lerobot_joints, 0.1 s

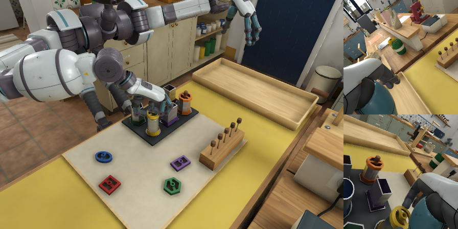R joints 131 59 -82 116 92 -61 8, 697 -142 107, 2 3 -100, 63 77 4, 25, tips 25 27 133, 25 89 136, 9 56 78. L joints 149 67 -77 114 86 -91 44, 674 323 295, 0 0 -100, -100 4 0, 119, tips 21 14 152, 30 -130 154, 6 -130 154. Torso joints 269. Camera 1202 -523 651, -56 52 -64, 66 75 4
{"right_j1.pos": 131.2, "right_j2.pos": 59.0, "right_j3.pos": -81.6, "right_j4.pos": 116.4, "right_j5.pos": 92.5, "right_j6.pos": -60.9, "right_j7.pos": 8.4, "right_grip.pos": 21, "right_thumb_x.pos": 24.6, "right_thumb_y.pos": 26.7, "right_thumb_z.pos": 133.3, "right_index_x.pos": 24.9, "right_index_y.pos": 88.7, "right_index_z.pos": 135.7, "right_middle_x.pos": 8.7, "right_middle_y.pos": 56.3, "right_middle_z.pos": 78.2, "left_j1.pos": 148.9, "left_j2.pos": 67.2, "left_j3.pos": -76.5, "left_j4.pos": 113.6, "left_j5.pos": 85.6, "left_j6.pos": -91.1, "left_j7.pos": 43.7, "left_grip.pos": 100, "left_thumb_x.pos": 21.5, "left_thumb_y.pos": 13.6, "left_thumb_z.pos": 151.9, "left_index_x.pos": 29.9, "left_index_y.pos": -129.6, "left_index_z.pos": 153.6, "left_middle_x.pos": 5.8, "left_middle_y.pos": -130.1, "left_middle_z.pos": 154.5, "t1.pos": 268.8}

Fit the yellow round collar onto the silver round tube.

{"right_j1.pos": 130.3, "right_j2.pos": 59.2, "right_j3.pos": -81.6, "right_j4.pos": 116.4, "right_j5.pos": 92.2, "right_j6.pos": -60.0, "right_j7.pos": 8.6, "right_grip.pos": 9, "right_thumb_x.pos": 25.1, "right_thumb_y.pos": 32.8, "right_thumb_z.pos": 131.4, "right_index_x.pos": 25.9, "right_index_y.pos": 81.9, "right_index_z.pos": 133.8, "right_middle_x.pos": 8.7, "right_middle_y.pos": 56.4, "right_middle_z.pos": 78.1, "left_j1.pos": 148.9, "left_j2.pos": 67.2, "left_j3.pos": -76.5, "left_j4.pos": 113.6, "left_j5.pos": 85.6, "left_j6.pos": -91.1, "left_j7.pos": 43.7, "left_grip.pos": 100, "left_thumb_x.pos": 21.5, "left_thumb_y.pos": 13.6, "left_thumb_z.pos": 151.9, "left_index_x.pos": 29.9, "left_index_y.pos": -129.6, "left_index_z.pos": 153.6, "left_middle_x.pos": 5.8, "left_middle_y.pos": -130.1, "left_middle_z.pos": 154.5, "t1.pos": 268.7}
